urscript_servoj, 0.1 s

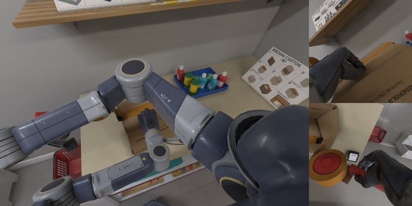R joints -18 87 -94 74 47 -99 -55, 511 83 403, 87 -46 -18, -6 27 -96, 16, tips 15 31 124, 21 63 126, 5 61 123, -13 58 121, -27 64 108. L joints -19 41 -81 77 -38 -78 91, 446 -206 274, 63 -17 -76, -74 20 -65, 0, tips 12 -49 121, 21 -51 126, 3 -54 126, -12 -47 122, -28 -49 109. Torso joints 823. Base. Head -29 50. Camera 101 -38 830, 56 -32 -77, -49 -87 0
servoj([-0.3100, 1.5201, -1.6466, 1.2859, 0.8218, -1.7346, -0.9600]) # right
rq_move(213) # right
set_thumb([0.015, 0.031, 0.124]) # right
set_index([0.021, 0.063, 0.126]) # right
set_middle([0.005, 0.061, 0.123]) # right
set_ring([-0.013, 0.058, 0.121]) # right
set_little([-0.027, 0.064, 0.108]) # right
servoj([-0.3394, 0.7118, -1.4089, 1.3456, -0.6583, -1.3699, 1.5944]) # left
rq_move(255) # left
set_thumb([0.012, -0.049, 0.121]) # left
set_index([0.021, -0.051, 0.126]) # left
set_middle([0.003, -0.054, 0.126]) # left
set_ring([-0.012, -0.047, 0.122]) # left
set_little([-0.028, -0.049, 0.109]) # left
set_torso([0.823])
set_base([0.000, 0.000, 0.0000])
set_head([-0.5117, 0.8699])

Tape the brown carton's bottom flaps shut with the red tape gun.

servoj([-0.3135, 1.5213, -1.6475, 1.2811, 0.8224, -1.7383, -0.9664]) # right
rq_move(253) # right
set_thumb([0.010, 0.064, 0.108]) # right
set_index([0.020, 0.042, 0.116]) # right
set_middle([0.005, 0.052, 0.119]) # right
set_ring([-0.012, 0.053, 0.119]) # right
set_little([-0.027, 0.063, 0.109]) # right
servoj([-0.3379, 0.7083, -1.4095, 1.3380, -0.6534, -1.3654, 1.5989]) # left
set_thumb([0.015, -0.049, 0.122]) # left
set_index([0.021, -0.045, 0.124]) # left
set_middle([0.004, -0.050, 0.125]) # left
set_ring([-0.013, -0.046, 0.121]) # left
set_base([0.000, 0.000, -0.0004])
